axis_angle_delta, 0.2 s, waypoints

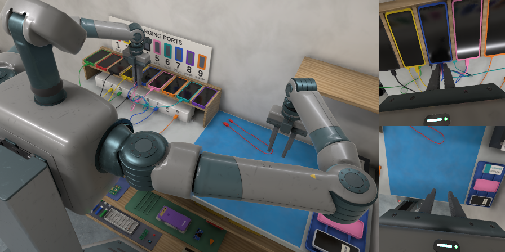R 498 -489 1098, 0 0 -100, -1 -100 0, 40. L 698 251 985, -2 1 -100, -1 -100 -1, 11. Base. Camera -280 -501 1839, 66 31 -68, 47 -88 6

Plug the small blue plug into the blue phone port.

right position: 0.2 0.0 0.0; rotation: 0.01 0.00 -1.00 0.1
left position: 0.1 0.0 -0.1; rotation: -0.40 -0.87 -0.29 1.3; gripper: 2.3
base: 0.0 0.0 0.0
